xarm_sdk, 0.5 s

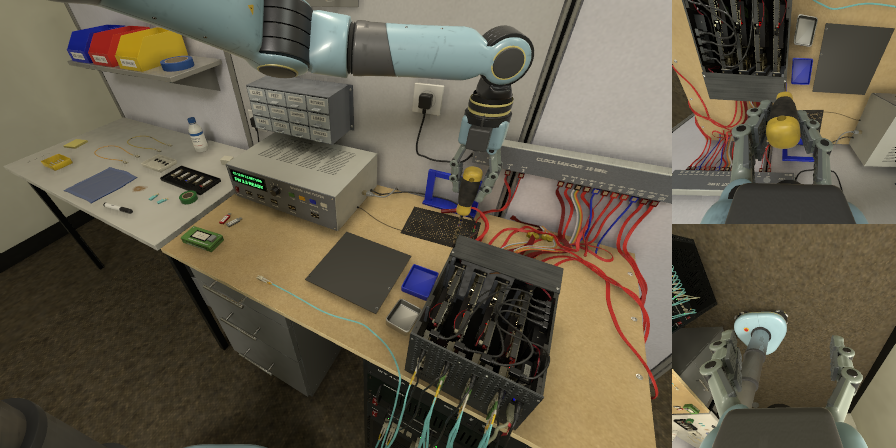R 507 -241 1056, -6 0 -100, 0 -100 0, 104. L 362 683 1056, 1 0 -100, -100 1 -1, 32. Camera 423 132 1419, -42 63 -65, 86 51 -6
right.set_servo_cartesian([506.9, -241.0, 1055.9, 179.9, 3.2, -0.1])
right.set_gripper_position(850)
left.set_servo_cartesian([361.6, 682.9, 1055.7, -179.6, -0.1, -90.4])
left.set_gripper_position(258)

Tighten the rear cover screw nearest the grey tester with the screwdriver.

right.set_servo_cartesian([506.7, -240.8, 1055.8, 179.9, 3.2, -0.1])
left.set_servo_cartesian([357.2, 682.0, 1056.1, -179.6, 0.0, -23.2])
left.set_gripper_position(0)
